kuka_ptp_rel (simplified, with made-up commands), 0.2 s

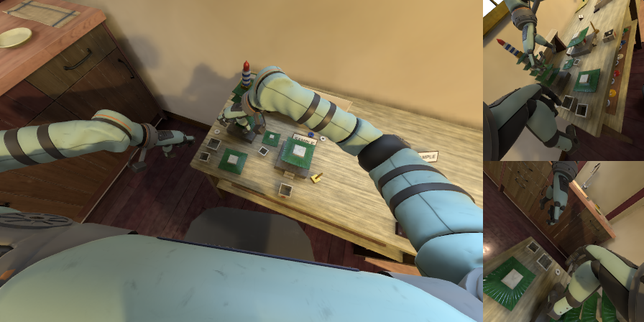R joints 63 22 -52 99 85 -84 24, 432 85 147, -2 0 -100, 24 97 0, 37, tips 13 6 94, 13 73 95, 5 37 62. L joints 17 88 -32 140 73 -48 30, 342 242 123, 0 0 -100, -70 72 0, 28, tips 13 -12 90, 13 -67 91, 5 -37 63. Torso joints 239. Base. Head 8 58. Camera 126 11 582, 41 7 -91, 14 -99 -2

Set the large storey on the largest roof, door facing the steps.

R: PTP_REL {A1 1.39, A2 -7.67, A3 -2.40, A4 -9.24, A5 -4.64, A6 3.53, A7 -2.18}
R: GRIP(37.2)
L: PTP_REL {A1 0.09, A2 -0.08, A3 -0.04, A4 0.00, A5 0.01, A6 -0.13, A7 0.07}
